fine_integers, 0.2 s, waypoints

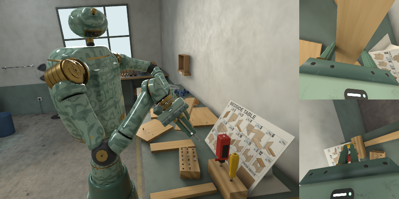R 488 -248 1128, 65 -27 -71, -75 -11 -65, 8. L 474 289 932, 43 18 -88, 78 -57 26, 76. Base. Camera 448 -790 1443, -17 93 -32, 98 16 -7
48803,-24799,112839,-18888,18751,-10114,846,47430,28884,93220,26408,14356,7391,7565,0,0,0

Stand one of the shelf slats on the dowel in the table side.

48833,-24773,112835,-18911,18753,-10112,0,47207,27460,94651,27140,11405,10229,6558,4,-1,0
